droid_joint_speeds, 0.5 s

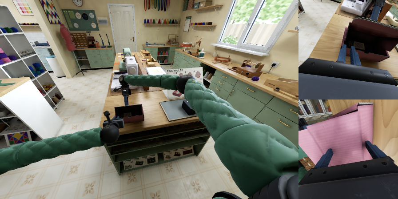R joints 85 17 -97 68 124 -106 -33, 800 5 103, -69 4 -72, 72 -5 -69, 102. L joints 60 44 -86 136 -2 -89 87, 660 83 111, 90 -5 -42, -5 -100 1, 14. Torso joints 686. Base. Head -14 36. Camera 149 -18 620, 78 -20 -60, -24 -97 0

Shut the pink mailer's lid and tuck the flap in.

[0.00, 0.00, 0.00, 0.00, 0.00, 0.00, 0.00, 0.07, 0.20, -0.19, 0.45, -0.20, 1.76, -0.30, -0.21, 0.87, -0.004, 0.000, 0.000, 0.000, 0.00, 0.00]
